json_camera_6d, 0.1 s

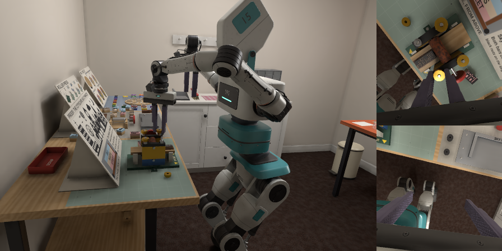R 9 -179 1347, -5 95 31, -29 -31 91, 128. L -124 17 1080, -5 95 31, -98 -11 19, 26. Base. Camera 1327, 5 -95 -31
{"right": {"position": [0.009, -0.179, 1.347], "rotation": [-0.955, 0.042, -0.294, -0.293, -0.308, 0.905], "gripper": 0.128}, "left": {"position": [-0.124, 0.017, 1.080], "rotation": [-0.213, 0.297, -0.931, -0.976, -0.115, 0.186], "gripper": 0.026}, "base": [0.000, 0.000, 0.000]}

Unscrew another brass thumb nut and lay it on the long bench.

{"right": {"position": [0.009, -0.179, 1.347], "rotation": [-0.955, 0.042, -0.295, -0.293, -0.308, 0.905], "gripper": 0.128}, "left": {"position": [-0.124, 0.018, 1.079], "rotation": [0.271, 0.309, -0.912, -0.961, 0.037, -0.273], "gripper": 0.040}, "base": [0.000, 0.000, 0.000]}
